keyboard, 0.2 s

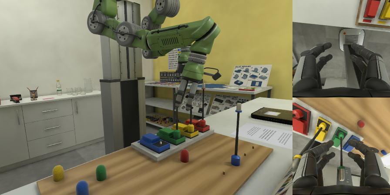R 134 128 606, -25 97 8, -32 0 -95, 35, tips 19 -26 146, 18 25 146, -18 26 147, -18 -26 147. L 225 64 969, 0 100 0, -72 0 -70, 49, tips 18 33 147, 18 -32 147, -18 -32 147, -18 32 147. Base. Camera 1057, -1 17 99, 100 3 0

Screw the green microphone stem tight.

R> f41 s1
